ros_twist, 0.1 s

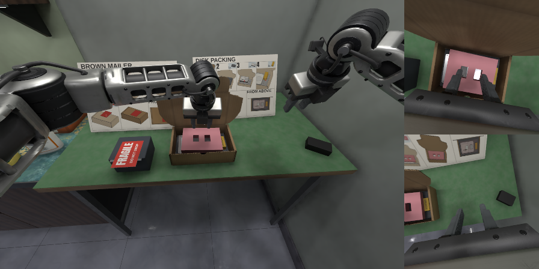R 497 -293 225, 41 -10 -91, 9 -98 15, 38. L 533 -12 132, 36 2 -93, -1 -100 -3, 42. Base. Camera 123 -2 460, 74 -2 -68, -3 -100 0

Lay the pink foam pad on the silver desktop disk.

right_twist: {linear: {x: 0.121, y: 0.044, z: -0.018}, angular: {x: -0.20, y: -0.14, z: 0.58}}
right_gripper: {position: 0.042}
left_twist: {linear: {x: -0.017, y: 0.022, z: 0.150}, angular: {x: 0.30, y: -0.32, z: -0.55}}
left_gripper: {position: 0.046}
cmd_vel: {linear: {x: 0.000, y: 0.000}, angular: {z: 0.00}}
